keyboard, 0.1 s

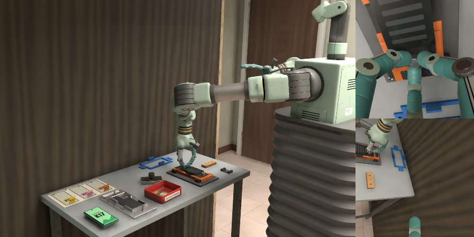R 344 258 1724, -92 32 -22, -27 -13 95, 142, tips 0 -82 147, 71 41 147, -71 41 147. L 37 607 1548, 0 100 1, -44 1 -90, 8, tips 0 12 146, 11 -6 146, -10 -6 147. Camera 648, 0 25 97, 100 -1 0

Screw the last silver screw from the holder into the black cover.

L> e11 x8
